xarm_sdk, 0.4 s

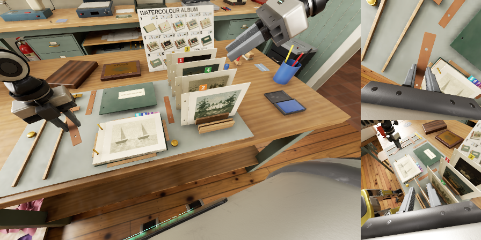R 376 -259 289, 33 63 -70, 88 -47 0, 30. L 462 223 95, 0 0 -100, 28 -96 0, 23. Base. Head -20 52. Camera 111 -26 434, 58 -21 -79, -34 -94 0
right.set_servo_cartesian([375.5, -259.3, 289.0, -179.8, -45.2, 62.0])
right.set_gripper_position(235)
left.set_servo_cartesian([462.0, 223.4, 94.8, -179.9, -0.1, 16.4])
left.set_gripper_position(175)
base.move(0.0, 0.0, 0.0)
head.move(-20.0, 51.9)

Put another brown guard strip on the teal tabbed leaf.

right.set_servo_cartesian([375.6, -259.4, 289.1, -179.8, -45.2, 62.0])
left.set_servo_cartesian([430.4, 194.8, 100.4, -179.9, 0.4, 0.3])
left.set_gripper_position(0)
base.move(0.0, 0.1, 0.0)
